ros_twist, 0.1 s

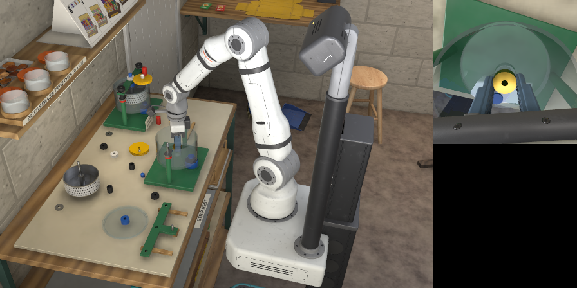R 433 -148 115, 2 0 -100, 40 -92 1, 29. Base. Camera -57 1167 1166, 20 -77 -60, -96 -26 1

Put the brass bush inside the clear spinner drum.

twist: {linear: {x: 0.000, y: 0.000, z: -0.013}, angular: {x: 0.00, y: 0.00, z: 0.00}}
gripper: {position: 0.019}
cmd_vel: {linear: {x: 0.000, y: 0.000}, angular: {z: 0.00}}
